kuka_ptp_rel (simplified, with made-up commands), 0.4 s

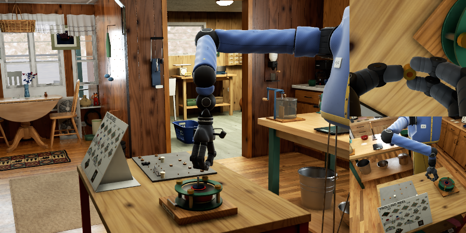R joints 95 27 -112 108 -66 -4 120, 704 -50 938, 5 7 -100, 65 76 8, 5, tips 0 -16 159, 15 12 160, -15 9 159. Torso joints 808. Base. Camera 1013 1394 1396, -13 -98 -17, -99 14 -3

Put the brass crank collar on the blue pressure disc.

PTP_REL {A1 0.87, A2 -9.49, A3 2.58, A4 -8.23, A5 -1.90, A6 4.07, A7 2.18}
GRIP(0.0)
SET_torso({t1 -1.0})
